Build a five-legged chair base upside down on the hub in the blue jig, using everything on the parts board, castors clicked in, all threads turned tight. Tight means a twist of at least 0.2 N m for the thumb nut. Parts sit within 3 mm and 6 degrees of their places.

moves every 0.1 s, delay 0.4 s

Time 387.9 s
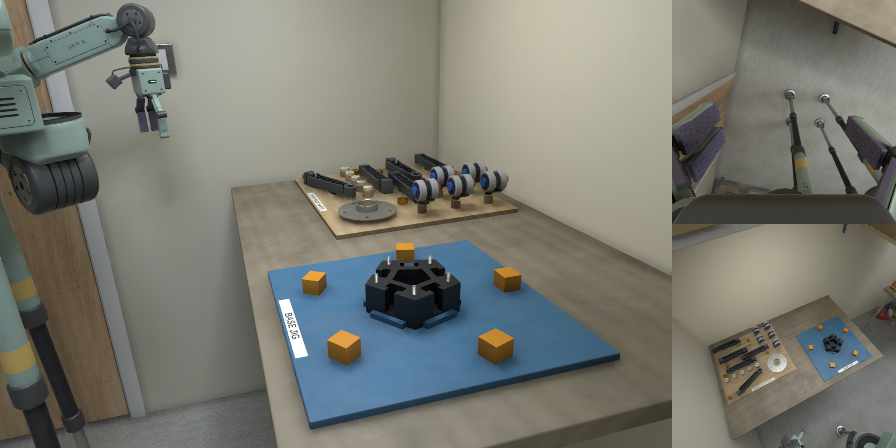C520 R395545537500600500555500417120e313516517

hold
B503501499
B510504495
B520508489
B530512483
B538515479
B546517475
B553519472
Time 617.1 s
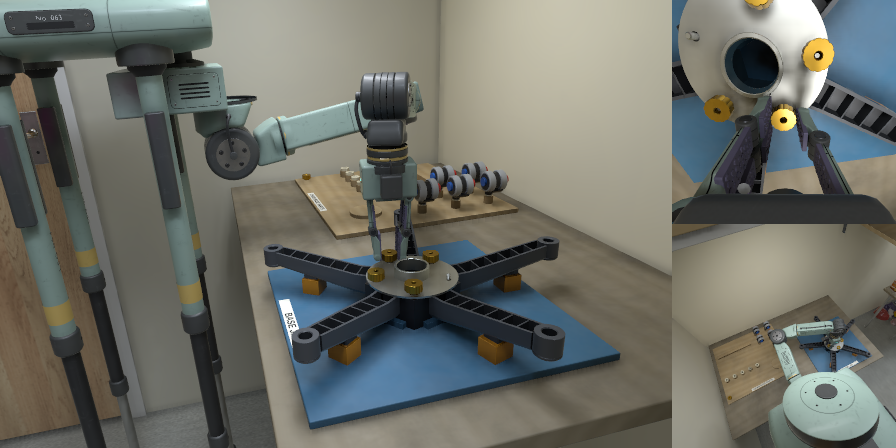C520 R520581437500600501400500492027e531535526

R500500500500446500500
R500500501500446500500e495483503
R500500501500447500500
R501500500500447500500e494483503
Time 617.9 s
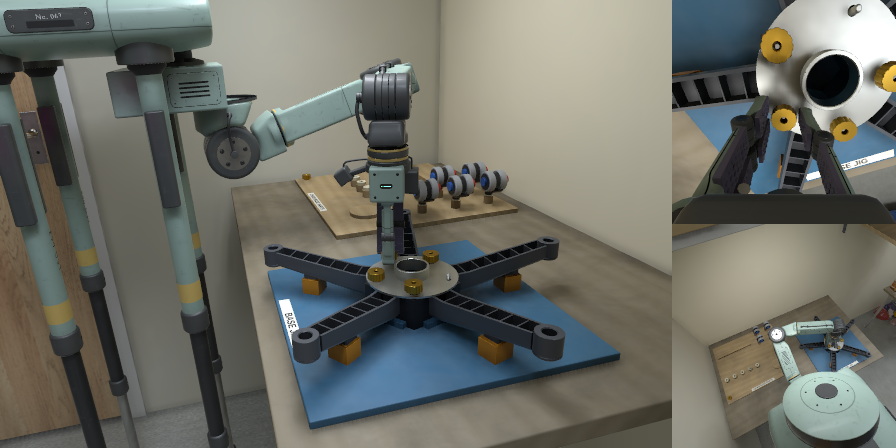C520 R520582438500600501493501400031e528524527

R500500501500451500500
R501500500500469500500
R500500500500490500500
hold
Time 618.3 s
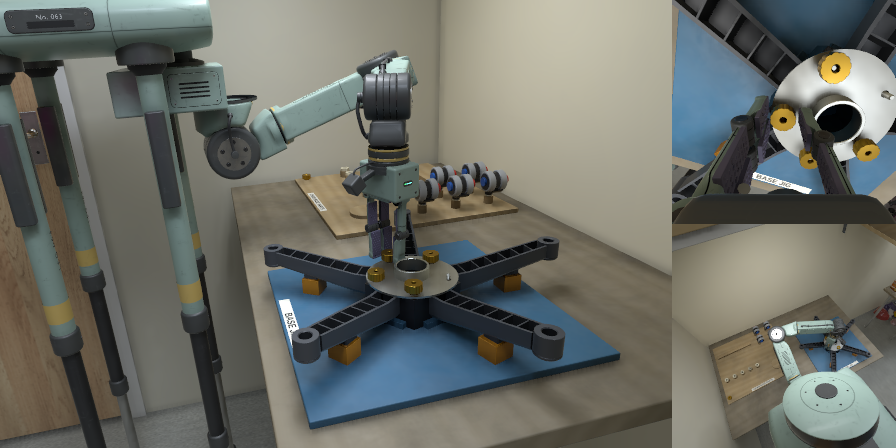C520 R520581438499600500568501427031e526520528

hold
R500500500500504500490
R500500500500510500500
R500500500500526500500e503507500
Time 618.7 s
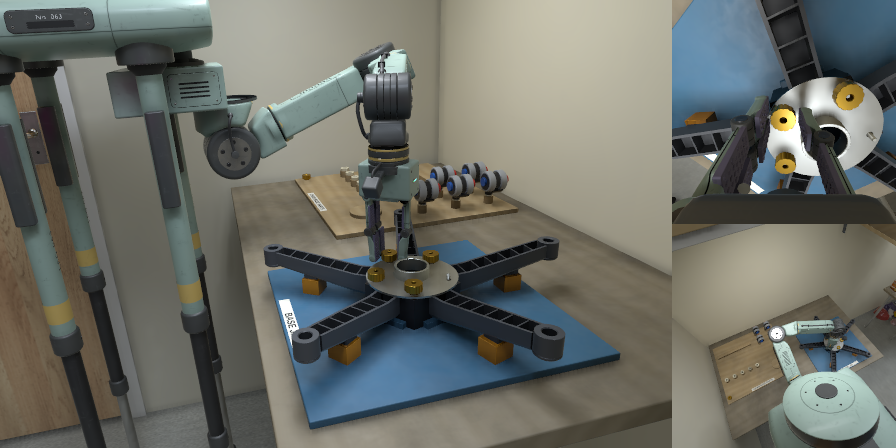C520 R520582438499600500591501458031e524516528

R500500500500541500500
R500500500500547500500
R500500500500548500495e506517499
R500500500500548500500
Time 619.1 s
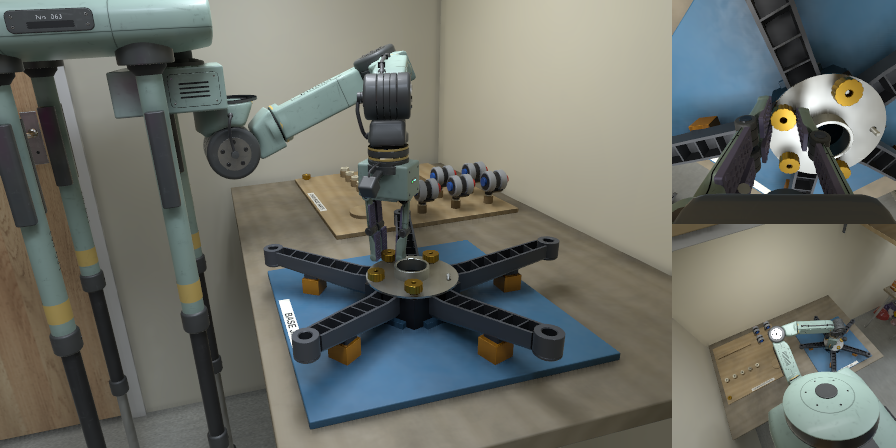C520 R520581438499600500584501446026e525517528

R500500500500548500500e505516499
R500500500500549500500
R500500501500548500500e504514499
R500500501500549500500
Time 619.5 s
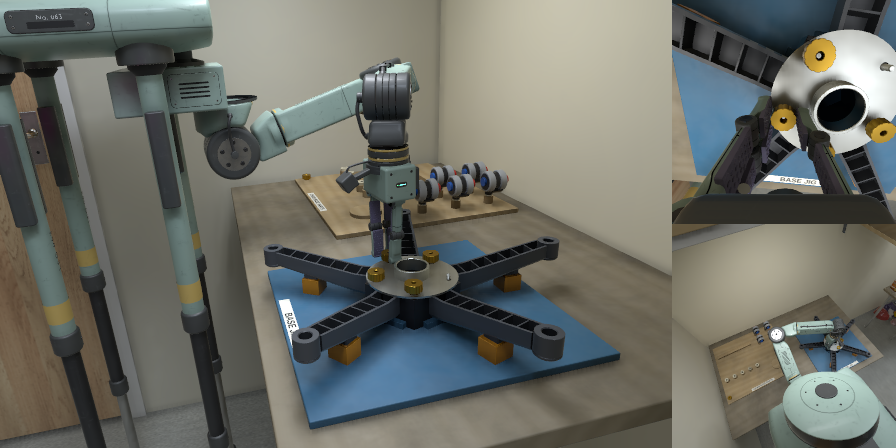C520 R520581438500600500530500404025e527524528

R500500501500549500500e503512499
R500500501500549500500
R500500501500549500500
R501500501500549500500e500501500
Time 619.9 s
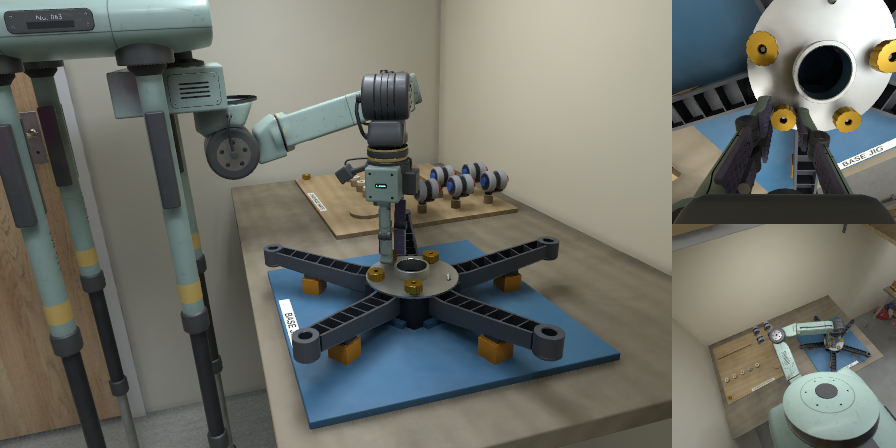C520 R520581438500600500457500410025e529530527

R501500501500544500500e498491502
R501500501500527500500
R501500501500510500500
hold
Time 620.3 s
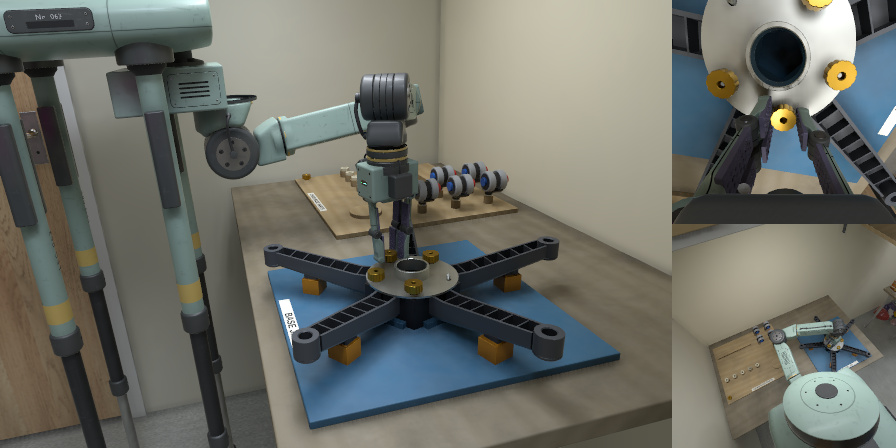C520 R520582438500600500407500463025e531537526

hold
R501500501501487500510e498492501
R501500501501474500506
R501499500500461500500
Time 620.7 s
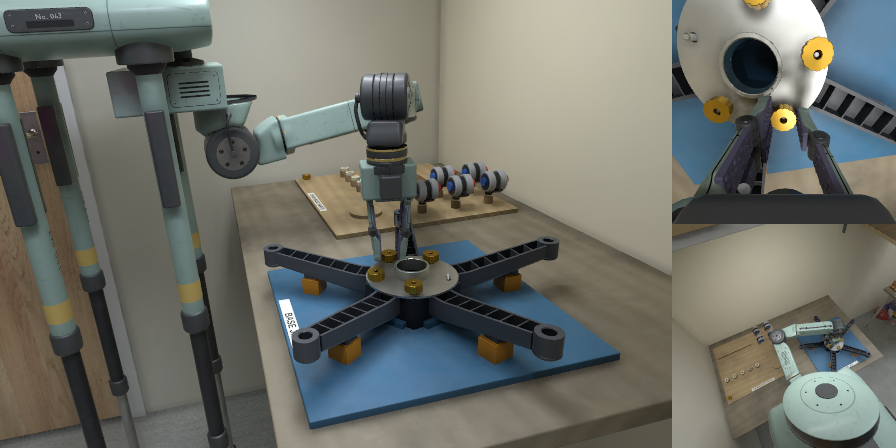C520 R520582438500600500400500497025e531535526

R500499500500452500500e496484503
R500500500500448500500
R500500500500446500500
R500500500500446500500e495484502
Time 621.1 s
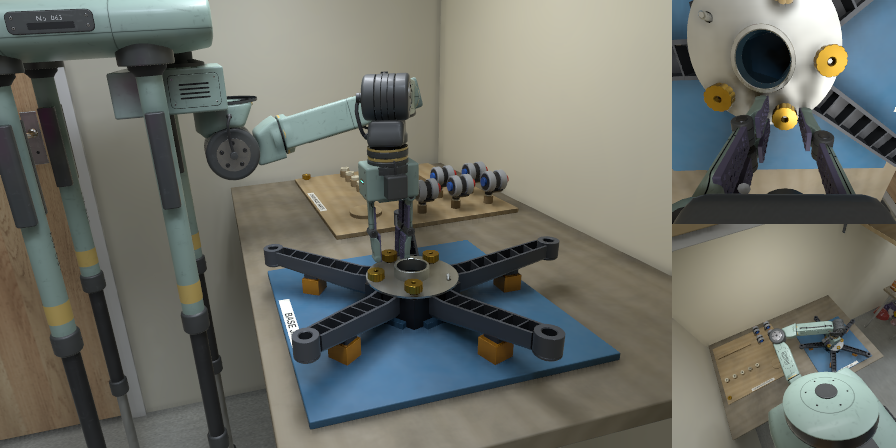C520 R520581438500600501404500470031e530533527

R500500500500446500500
R500500500500447500500e497491501
R500500500500446500500e499498501
R500500500500446500500
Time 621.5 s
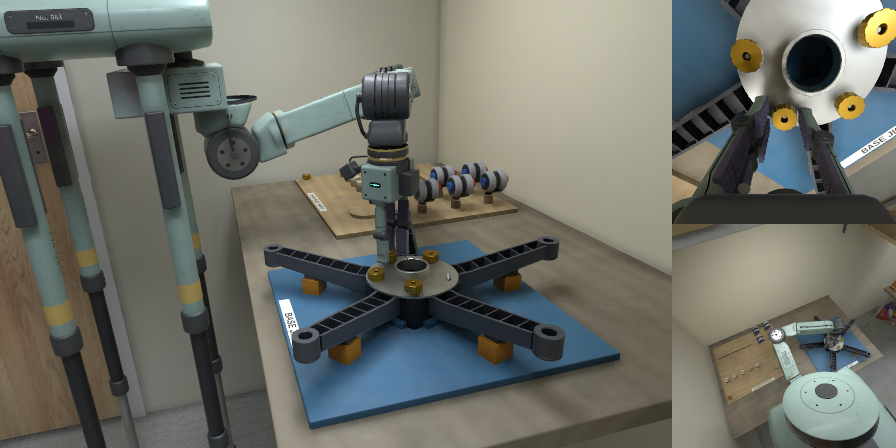C520 R520581438500600501454500411031e528527527

R500500500500447500500e500500501
R500500500500447500500
R500500500500450500500
R500500500500469500500
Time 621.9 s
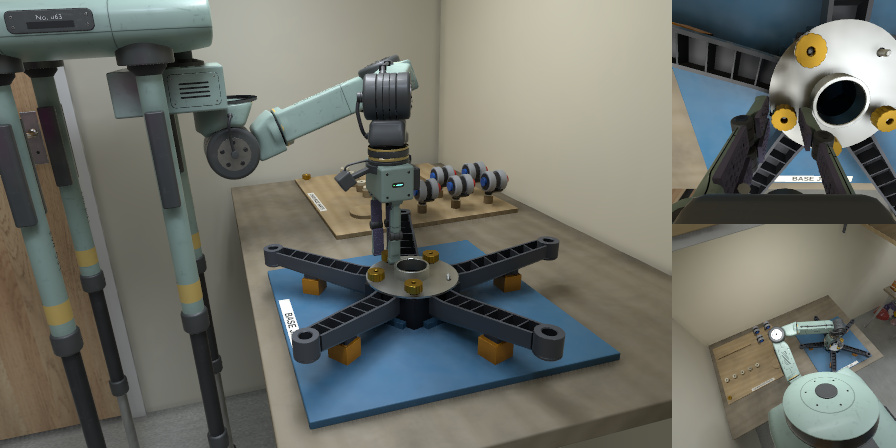C520 R520581438499600500534500406031e527522528

R500500500500489500500
hold
hold
R500500500500504500490
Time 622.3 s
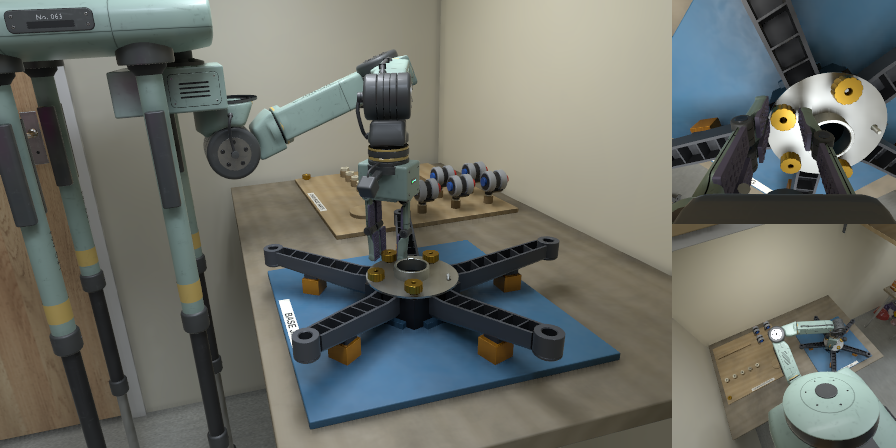C520 R520581438499600500589501454031e526520528

R500500500500511500500
R500500500500526500500
R500500500500540500500
R500500500500548500500
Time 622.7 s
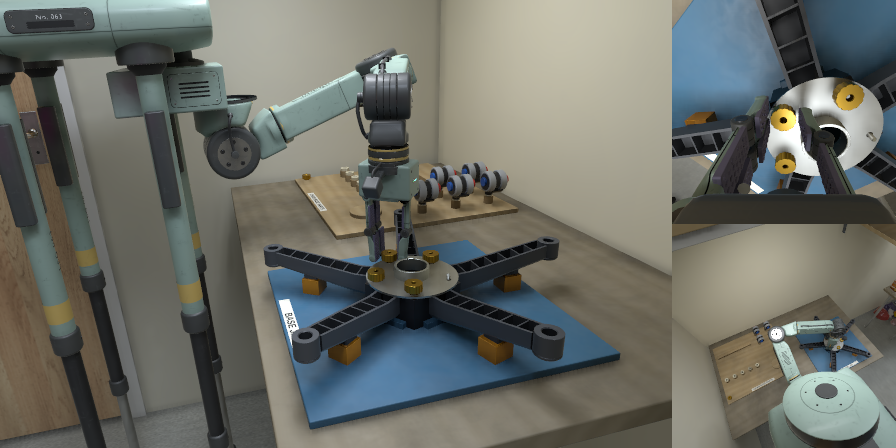C520 R520581438499600500590501457031e526519528

R500500500500548500500e504513499
R500499500500548500500
R500499500500549500500
R500499500500549500500e504514499
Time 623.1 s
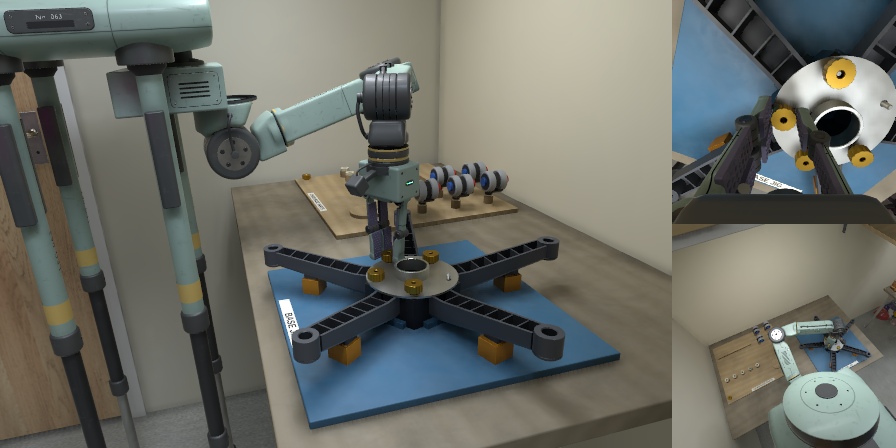C520 R520582438499600500561501421025e527523528

R500499500500548500500
R500499501500548500500
R500499501500548500500e503513499
R500499501500548500500e500499501
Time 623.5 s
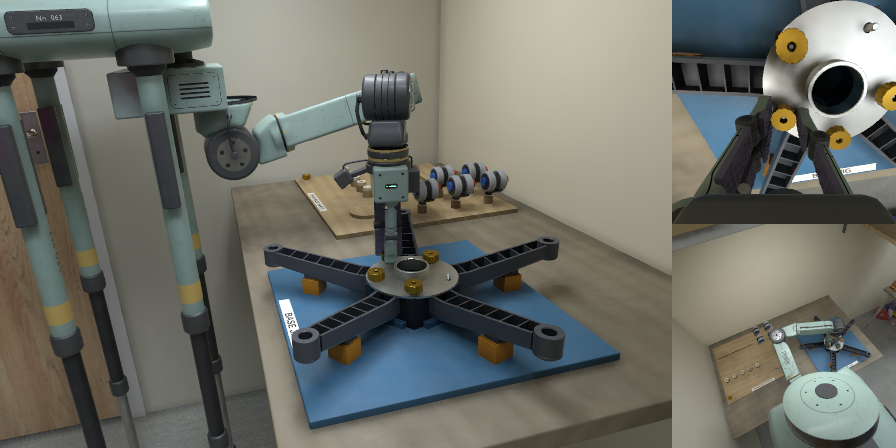C520 R520582438500600501492501400025e529530527

R500499501500548500500e498491502
R501499501500549500500
R501499501500545500500e501506499
R501499501500529500500
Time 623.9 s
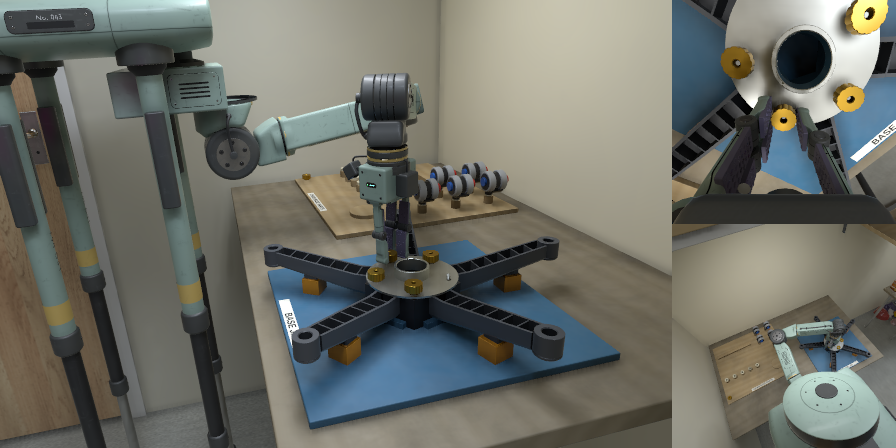C520 R520582438500600500427500431025e531536526

hold
hold
hold
R501499501500488499510
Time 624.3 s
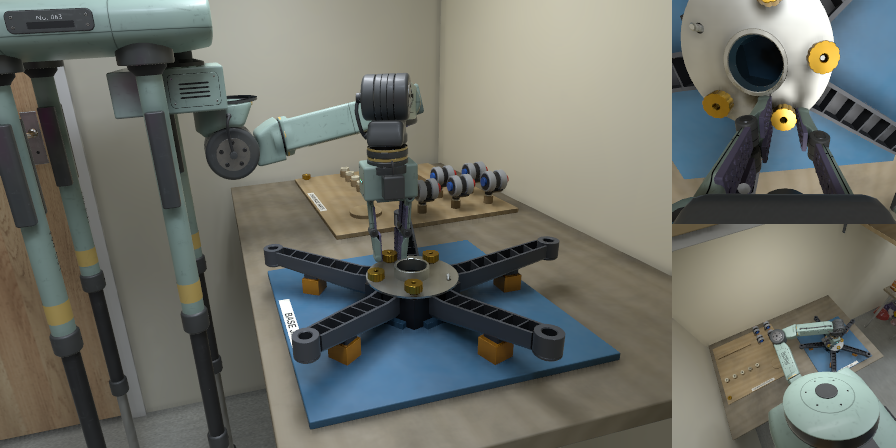C520 R520582438500600500400500493025e531537526

R501499501500475499506
R501499501501461500500
R500500500501451500500e497485501
R500501499500447500500
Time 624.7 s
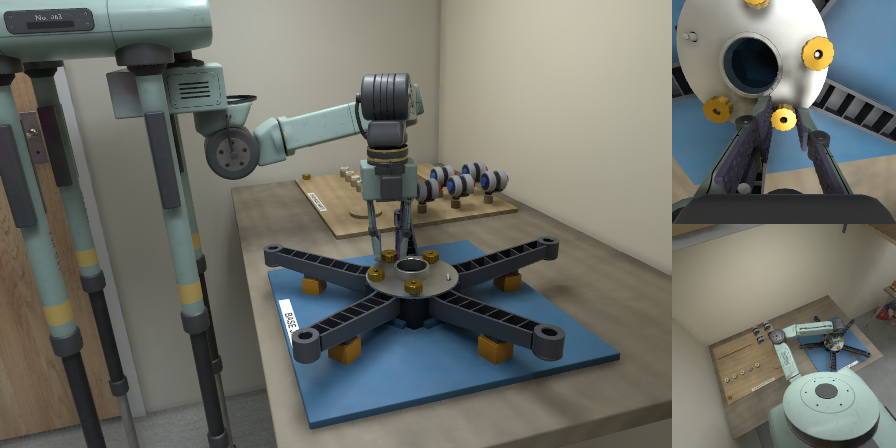C520 R520582438500600500400500494025e531537526

R500500500499447500500e495483503
R500500500500447500500
R500500500500446500500
R499500500500447500500e495484502
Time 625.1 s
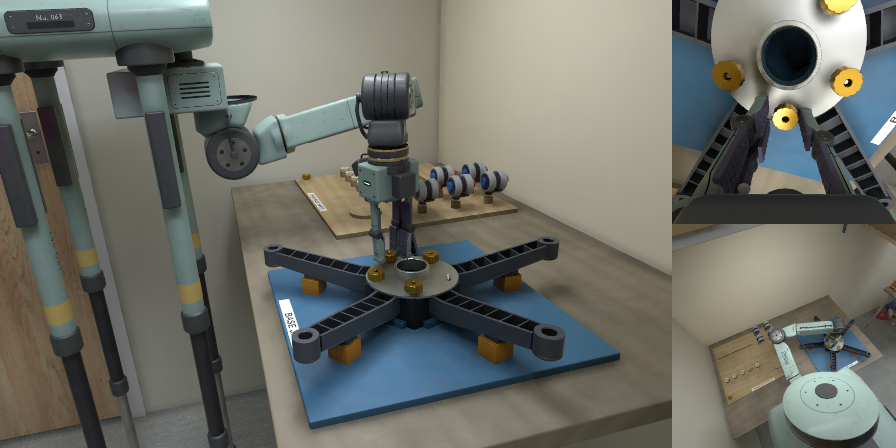C520 R520581438500600501423501436031e530533527

R500500500500447500500
R500499500500447500500e497491501
R500500500500446500500e499498501
R500500500500447500500
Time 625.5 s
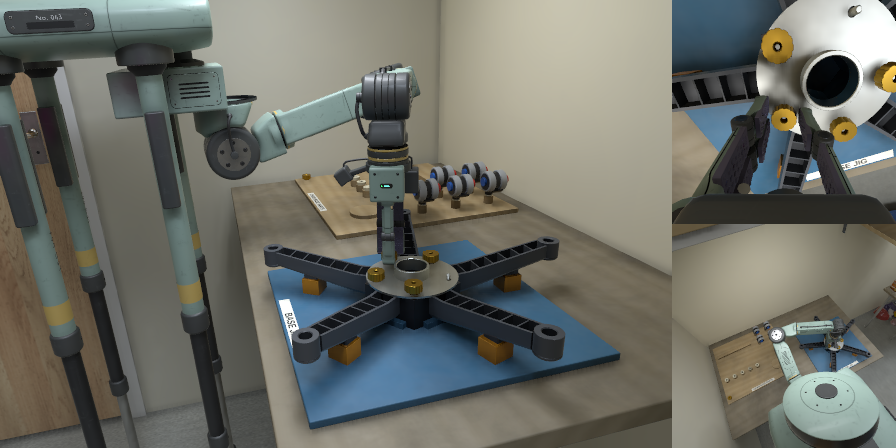C520 R520582438500600500494500400031e528526528

R500500500500451500500
R500500500500469500500
R500500500500490500500
hold
